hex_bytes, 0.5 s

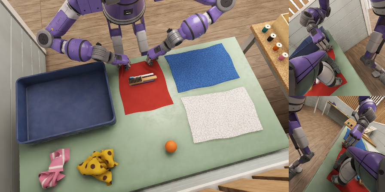R -125 1025 604, 2 100 0, 97 -2 24, 20, tips 15 27 124, 21 63 125, 4 61 125, -13 58 122. L 60 1025 649, -2 100 0, 97 2 25, 13, tips 15 -31 125, 21 -59 126, 4 -58 126, -13 -61 122. Base. Camera 1040, 1 93 37, 100 -1 0

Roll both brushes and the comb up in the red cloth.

80E845800800800800FAE7F685A80480079A80280078E8027FF7937FA8047C37FB800800800FEB8097A17FC80187F7FC80086D7FA7FF866802800800800
